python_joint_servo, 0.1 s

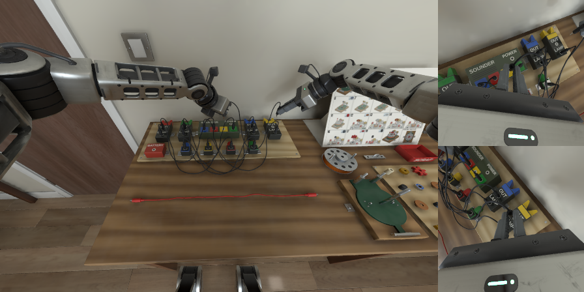R joints 88 39 -99 47 134 -64 -71, 629 -254 131, 25 59 -77, 92 -39 0, 10. L joints 96 18 -107 81 73 -41 40, 600 -15 140, 53 -37 -76, -57 -82 0, 10. Torso joints 411. Base. Head 0 47. Camera 120 0 464, 68 0 -73, 0 -100 0
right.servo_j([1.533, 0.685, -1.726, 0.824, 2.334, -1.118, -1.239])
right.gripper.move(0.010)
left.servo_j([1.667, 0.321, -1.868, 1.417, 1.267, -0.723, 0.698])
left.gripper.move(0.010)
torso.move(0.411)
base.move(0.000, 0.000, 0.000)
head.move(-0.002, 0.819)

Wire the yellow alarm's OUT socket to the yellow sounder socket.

right.servo_j([1.471, 0.663, -1.735, 0.785, 2.363, -1.078, -1.298])
right.gripper.move(0.000)
left.servo_j([1.603, 0.307, -1.890, 1.392, 1.191, -0.676, 0.735])
left.gripper.move(0.000)
torso.move(0.414)
